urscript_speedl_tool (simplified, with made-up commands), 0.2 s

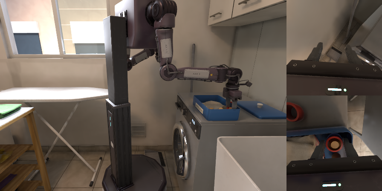R 517 348 836, 10 99 0, 2 0 -100, 49. L 204 175 1503, 41 85 34, 53 8 -85, 60. Base. Camera 407, 0 30 95, 100 0 0

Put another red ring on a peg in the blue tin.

right: speedl(in_tool([0.021, -0.004, -0.153, 0.00, 0.00, 0.00]), a=5)
right: rq_move(142)
left: speedl(in_tool([0.000, 0.000, 0.000, 0.00, 0.00, 0.00]), a=5)
left: rq_move(115)
set_base([0.000, 0.000, 0.00])
